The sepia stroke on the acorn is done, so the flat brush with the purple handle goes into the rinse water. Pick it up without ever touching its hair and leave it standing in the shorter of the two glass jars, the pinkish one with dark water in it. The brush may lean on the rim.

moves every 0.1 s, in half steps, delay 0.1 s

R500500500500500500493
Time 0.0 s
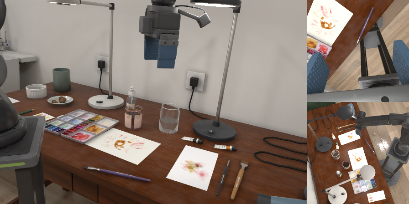C520 R506523397500600500532500405094

R491506494500504503500
R476516487497508510482
R463530479496514515500
R453544472495518521476
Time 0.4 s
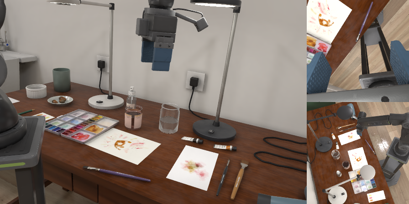C520 R503525395496600499528500404082

R451556469495522523500
R452564470496522525480
R459572473497524527500
R467578477497524527484
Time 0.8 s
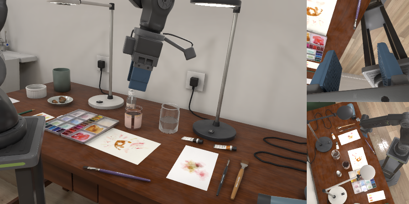C520 R492540388476597498510500400049

R476584480497524527500
R483590483500524527500
R492594489501524526500
R501596494503522525500
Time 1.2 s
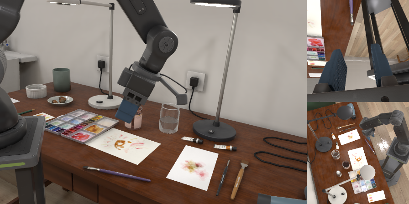C520 R488558385457590503492500400038

R509592499503520522500
R514584502503516518500
R515566504502512513500
R513548505501508509500
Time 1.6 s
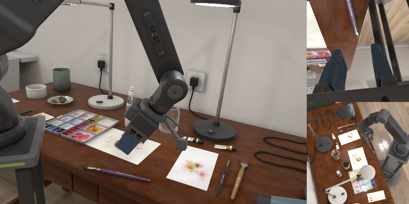C520 R490576385445583511480500402038

R510528503501506504500
hold
R501502502
hold
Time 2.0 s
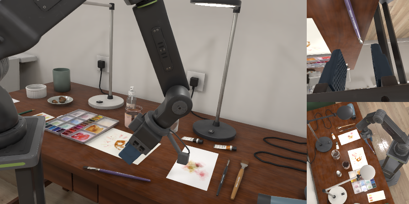C520 R491580385444582513477500403038

hold
R500508500
R500524500500500500493
R500536500
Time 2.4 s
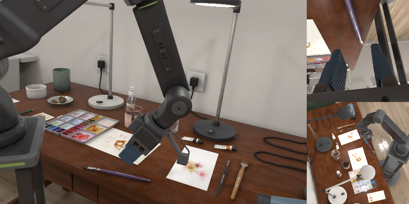C520 R491581385444582513477500403038

R500538500500500500489
R500536500
R500532500
R500528500
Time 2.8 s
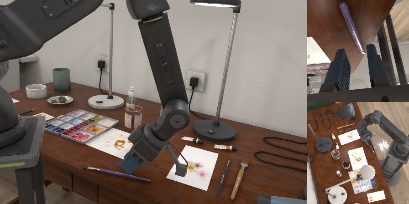C520 R491590385444582513477500403027

R500524500
R502518499
R502512499
R500508500
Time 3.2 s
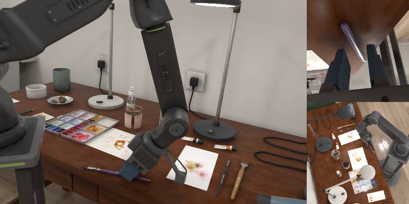C520 R491594385444582513477500403027

hold
hold
R500500500502500499473
hold
R500500500500500500500
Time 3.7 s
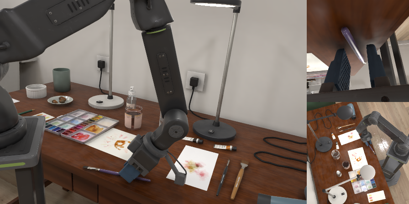C520 R491594385444582513477500403027

hold
hold
hold
hold
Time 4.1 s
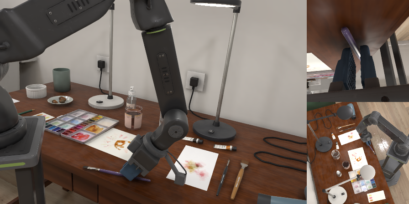C520 R491594385444582513477500403007

hold
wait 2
R500484507499498498500
R502466516499492496500
R500452524499484488500
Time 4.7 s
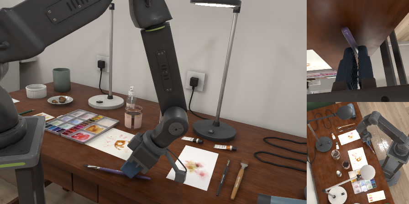C520 R492591387445583511480500402006

R499448530498478484500
R501446539496474481500
R501444543498470480500
R503446549499468478500
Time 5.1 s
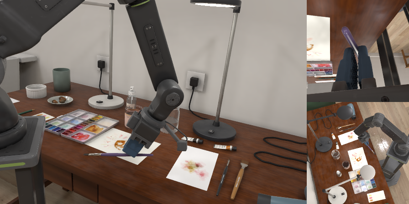C520 R492581394454589502495500400006

R501448553502468479500
R502450558504470478500
R501452560504470478500
R502454565505470479500
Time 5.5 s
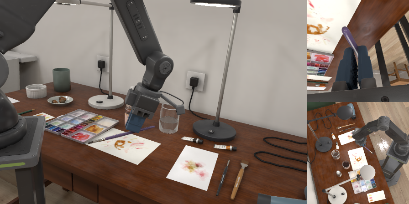C520 R492570405470595495518500402006

R501456568507470478500
R503458569508470480500
R502460572508470480500
R502460572511470480500
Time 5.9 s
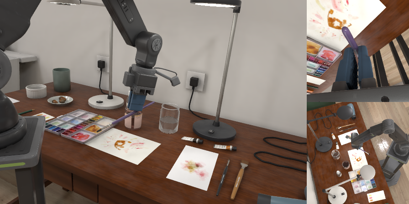C520 R492560421488599494542500409006

R502462572513468481500
R502466572513468481500
R500468573513470481500
R499470572514470482500
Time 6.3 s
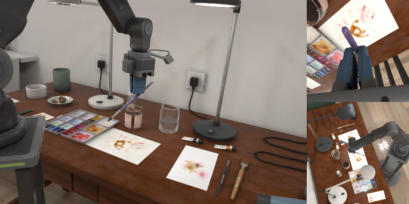C520 R493553435501600501560500420006

R501472570516468484500
R500474569517468486500
R500476566517470486500
R499480564517470486500
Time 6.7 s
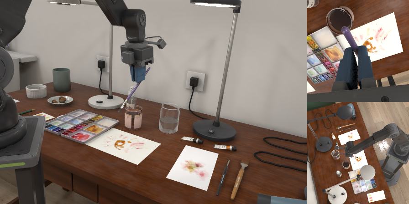C520 R493546452512598516578500438006

R498482560518470487500
R498484556521470488500
R500488552522470489500
R499492547520470491500
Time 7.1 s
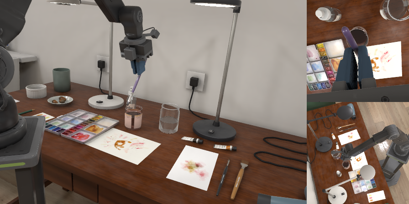C520 R492543462516594530589500454006

R497492541519470492500
R498496531518474494500
R499498523515480497500
R499500516510486497500
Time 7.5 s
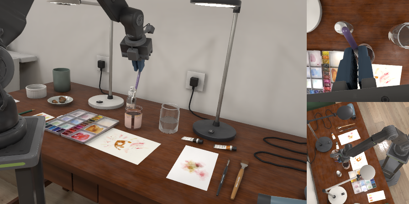C520 R492542471512588547597500474006

R500500510506490498500
R501500504504494499500
hold
hold
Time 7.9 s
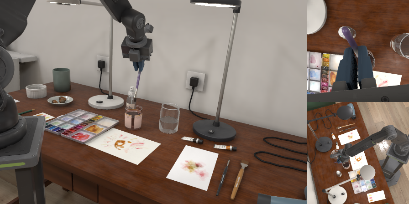C520 R492542472511586550598500479006

hold
R498514497
R498530494
R499542491
R497546490
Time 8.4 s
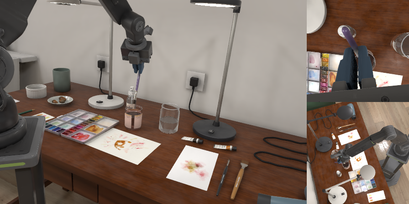C520 R492546471511586550598500479006

R497550490
R497552490
R497550490
R497544490
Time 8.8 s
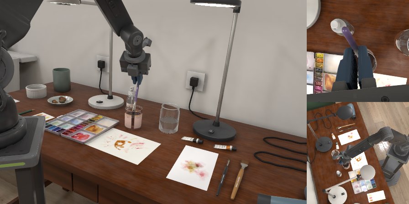C520 R491557469511586550598500479006

R499536491
R500532493
R499524496
R498518497
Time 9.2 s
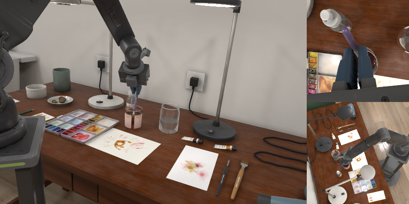C520 R491564467511586550598500479006

R498512497
R499510498
hold
hold
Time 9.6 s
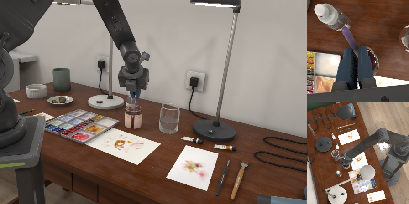C520 R491567467511586550598500479006

hold
R500500500500500500524
hold
hold
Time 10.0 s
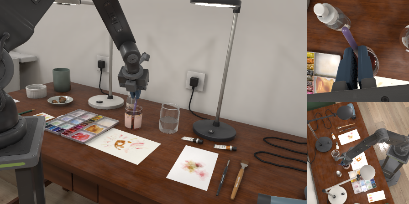C520 R491567467511586550598500479006

hold
hold
hold
hold
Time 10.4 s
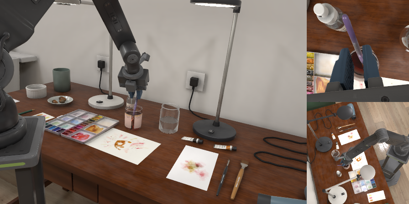C520 R491567467511586550598500479021

hold
R498490494
R497472482
R496448473500500500540
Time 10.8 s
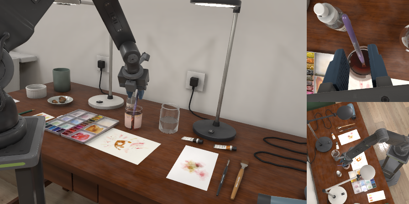C520 R490566467511586550598500479030

R493430466500500500540
R492420464500500500540
R492420464498500501540
R494430470498500501540
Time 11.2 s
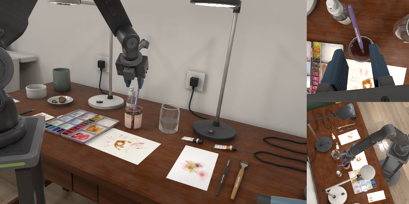C520 R489550459511586551598500479042

R497446478500500500540
R499466488500500500538
R499486496
hold
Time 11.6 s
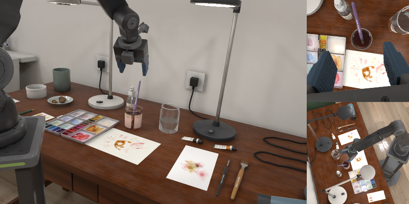C520 R488541455510586550598500479070

hold
hold
hold
hold
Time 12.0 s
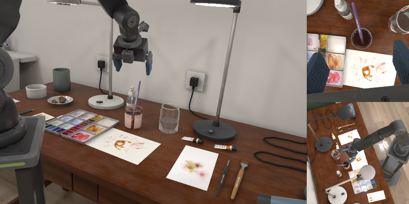C520 R488540455510586550598500479094

hold
hold
hold
hold
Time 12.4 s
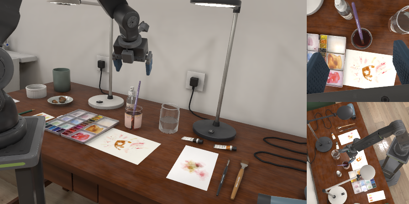C520 R488541455510586550598500479094

hold
hold
hold
hold
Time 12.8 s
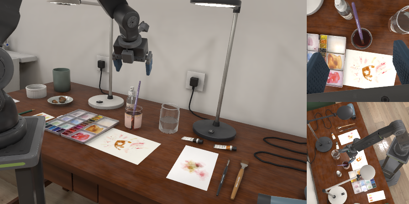C520 R488541455510586550598500479094

done
